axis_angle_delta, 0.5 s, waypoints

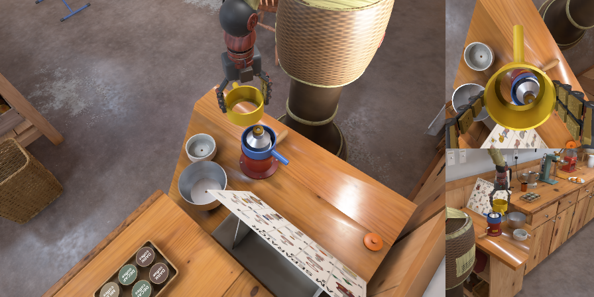R -83 -546 274, 0 0 -100, 72 70 0, 111. Base. Camera 209 -1047 921, -35 43 -83, 87 49 -11

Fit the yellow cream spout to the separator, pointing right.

position: 5.3 -2.0 -4.3; rotation: 0.00 0.00 1.00 32.3; gripper: 10.5
base: 0.0 0.0 0.0
